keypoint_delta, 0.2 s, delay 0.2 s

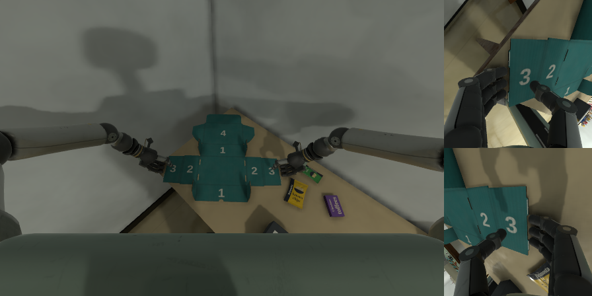R 281 746 361, -49 87 1, 87 49 -3, 39, tips 0 -30 144, 23 27 147, 0 27 146, -23 27 146. L -281 746 377, 50 87 -2, 87 -50 -3, 39, tips 0 30 145, 23 -27 146, 0 -27 146, -23 -27 146. Base. Head 0 57. Camera 774, 0 84 54, 100 0 0

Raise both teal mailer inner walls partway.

R483502500494495499502501499t500500500i500505501m500504501r500504501 L518500498506497500499502500i500495502m500496501r500496502 B500500500
